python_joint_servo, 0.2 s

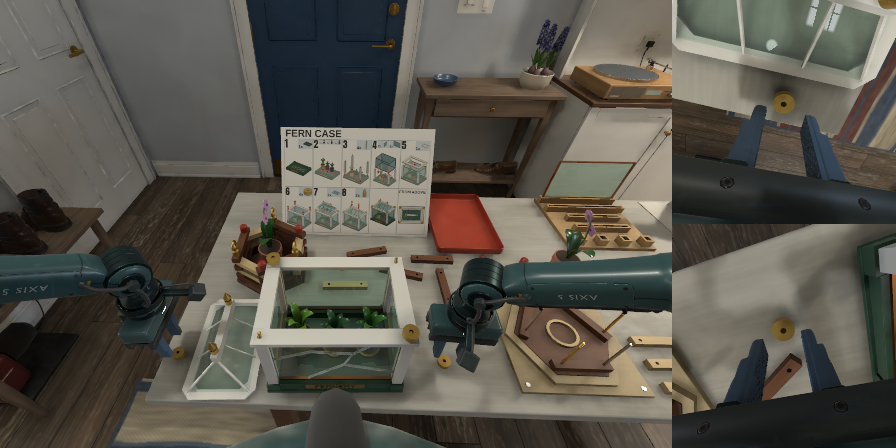R joints 77 47 -115 104 -108 60 70, 394 -217 53, -1 0 -100, 9 100 0, 34. L joints 83 57 -120 99 -101 57 -44, 411 323 61, -1 2 -100, -100 0 1, 34. Torso joints 500. Base. Head 0 42. Camera 113 0 635, 74 0 -67, 0 -100 0
right.servo_j([1.351, 0.812, -2.007, 1.816, -1.891, 1.044, 1.214])
right.gripper.move(0.034)
left.servo_j([1.447, 1.000, -2.094, 1.721, -1.763, 0.989, -0.768])
left.gripper.move(0.034)
torso.move(0.500)
base.move(0.000, 0.000, 0.000)
head.move(0.000, 0.732)

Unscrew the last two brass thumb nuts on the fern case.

right.servo_j([1.409, 0.852, -1.957, 1.897, -1.851, 1.139, 1.393])
left.servo_j([1.550, 1.044, -2.063, 1.806, -1.708, 1.103, -1.022])
head.move(0.001, 0.732)
